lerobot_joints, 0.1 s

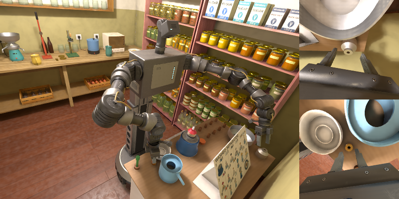R joints 94 43 -121 121 -58 -13 -81, 425 -267 915, 4 9 -99, 90 -43 0, 35. L joints 88 35 -114 50 -43 12 97, 744 414 955, 42 -13 -90, 30 96 0, 73. Torso joints 815. Base. Camera 817 -680 1685, -64 54 -55, 59 80 11
{"right_j1.pos": 93.8, "right_j2.pos": 42.6, "right_j3.pos": -121.1, "right_j4.pos": 121.3, "right_j5.pos": -57.8, "right_j6.pos": -12.9, "right_j7.pos": -80.9, "right_grip.pos": 32, "left_j1.pos": 88.4, "left_j2.pos": 35.2, "left_j3.pos": -113.7, "left_j4.pos": 50.4, "left_j5.pos": -42.9, "left_j6.pos": 12.3, "left_j7.pos": 97.2, "left_grip.pos": 66, "t1.pos": 815.0, "forward.pos": 0.0, "left.pos": 0.0, "turn_left.pos": 0.0}

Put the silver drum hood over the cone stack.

{"right_j1.pos": 93.9, "right_j2.pos": 42.6, "right_j3.pos": -121.1, "right_j4.pos": 121.3, "right_j5.pos": -57.8, "right_j6.pos": -12.9, "right_j7.pos": -80.9, "right_grip.pos": 32, "left_j1.pos": 88.4, "left_j2.pos": 35.2, "left_j3.pos": -113.6, "left_j4.pos": 50.6, "left_j5.pos": -42.9, "left_j6.pos": 12.2, "left_j7.pos": 97.2, "left_grip.pos": 66, "t1.pos": 814.9, "forward.pos": 0.0, "left.pos": 0.0, "turn_left.pos": 0.0}
